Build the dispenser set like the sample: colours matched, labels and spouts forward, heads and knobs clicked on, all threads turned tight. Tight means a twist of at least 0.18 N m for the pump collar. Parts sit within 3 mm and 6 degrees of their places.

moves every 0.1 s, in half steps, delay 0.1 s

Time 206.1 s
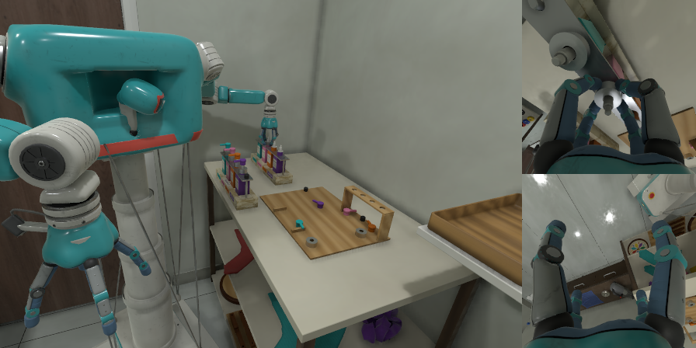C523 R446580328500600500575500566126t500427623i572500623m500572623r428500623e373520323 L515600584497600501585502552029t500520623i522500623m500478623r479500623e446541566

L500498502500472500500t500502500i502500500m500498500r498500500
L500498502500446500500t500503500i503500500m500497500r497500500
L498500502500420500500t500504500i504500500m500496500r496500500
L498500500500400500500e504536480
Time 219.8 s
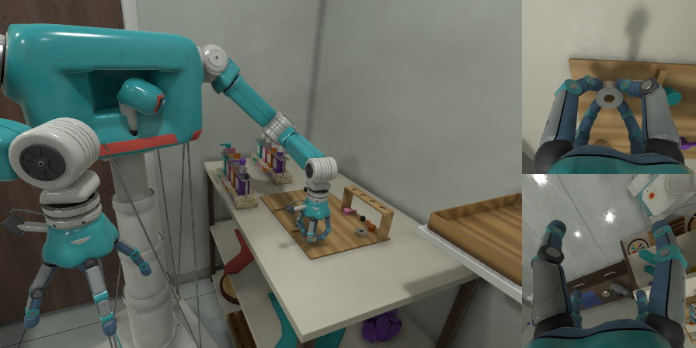C523 R446580328500600500575500566126t500427623i572500623m500572623r428500623e374520323 L546621431500600503405499532029t500521623i520500623m500479623r478500623e522559499

L483452592498442502500
L480460608500430502500
L479464614500426502500
L483466613500428500500
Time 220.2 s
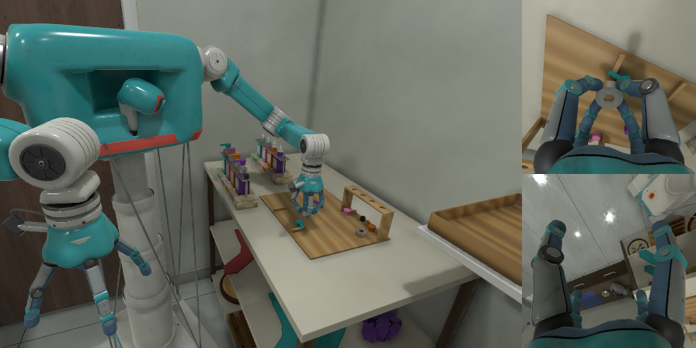C523 R446580328500600500575500566126t500427623i572500623m500572623r428500623e374520323 L543611452499600501401499486029t500521623i520500623m500479623r478500623e516557522

L490466612500428500500
L496466611502428502500
L500466612502428502500
L502468612500428500500
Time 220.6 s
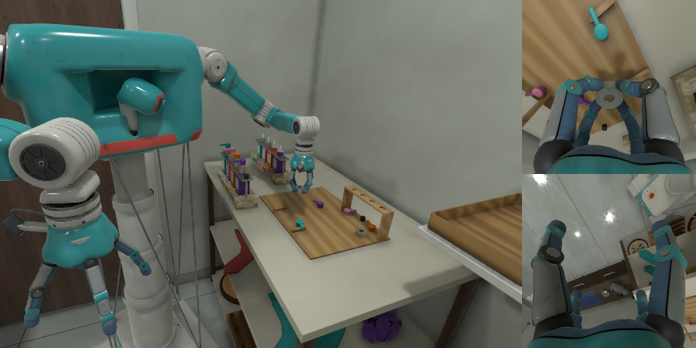C523 R446580328500600500575500566126t500427623i572500623m500572623r428500623e374520323 L541604476499600501423500436029t500521623i520500623m500479623r478500623e505553541

L500468612500428500500
L492466610500430500500
L483466607502430500500e427482554
L473468605502430500500e422484549
